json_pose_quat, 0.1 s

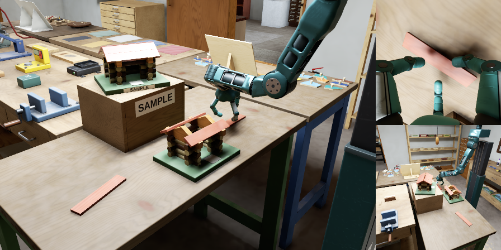R 478 -98 43, 2 -24 -97, -7 97 -24, 58, tips 0 -37 143, 32 19 143, -32 19 143. Base. Camera -319 993 648, 62 -65 -44, -72 -69 1
{"arm": {"position": [0.478, -0.098, 0.043], "rotation": [0.004, -0.034, 0.992, -0.120], "gripper": 0.058, "thumb": [0.000, -0.037, 0.143], "index": [0.032, 0.019, 0.143], "middle": [-0.032, 0.019, 0.143]}, "base": [0.000, 0.000, 0.000]}

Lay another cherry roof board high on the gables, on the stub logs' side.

{"arm": {"position": [0.479, -0.112, 0.035], "rotation": [0.004, -0.030, 0.992, -0.120], "thumb": [0.000, -0.037, 0.144], "index": [0.033, 0.019, 0.143], "middle": [-0.033, 0.018, 0.143]}}
